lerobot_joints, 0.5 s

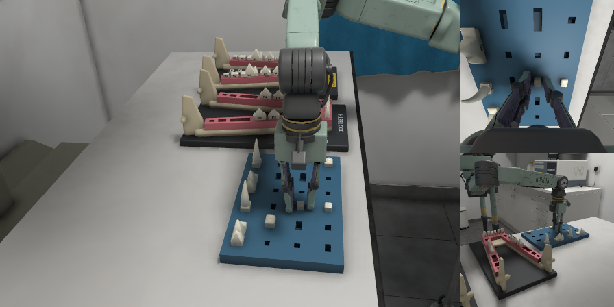R joints 14 106 -94 106 -76 82 3, 603 308 43, 0 0 -100, -100 4 0, 24. Torso joints 617. Camera 599 960 538, 16 -84 -52, -99 -15 -7
{"j1.pos": 14.0, "j2.pos": 105.9, "j3.pos": -94.2, "j4.pos": 106.0, "j5.pos": -75.7, "j6.pos": 81.8, "j7.pos": 2.7, "grip.pos": 20, "t1.pos": 616.8}

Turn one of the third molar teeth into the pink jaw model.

{"j1.pos": 14.0, "j2.pos": 105.7, "j3.pos": -94.5, "j4.pos": 106.0, "j5.pos": -75.9, "j6.pos": 81.5, "j7.pos": 2.8, "grip.pos": 7, "t1.pos": 616.8}
